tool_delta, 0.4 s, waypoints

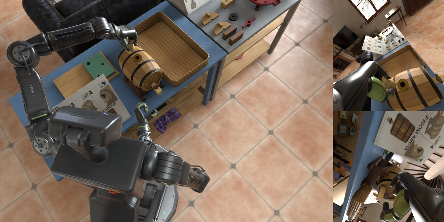R -130 1145 543, 57 20 80, -82 2 57, 30, tips 16 16 107, 16 78 108, 6 43 74, -10 40 66, -21 39 59. L -207 941 759, 1 100 -1, -66 0 -75, 13, tips 15 -27 124, 15 -66 125, 7 -45 63, -10 -42 56, -22 -42 51. Base. Camera 2035, -4 91 41, 100 4 0

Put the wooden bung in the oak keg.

R500500500t500500500i500500500m500500500l500500500 L519492532500501500487t502483495i503516496m500500500r500500500l501501501 B500500500
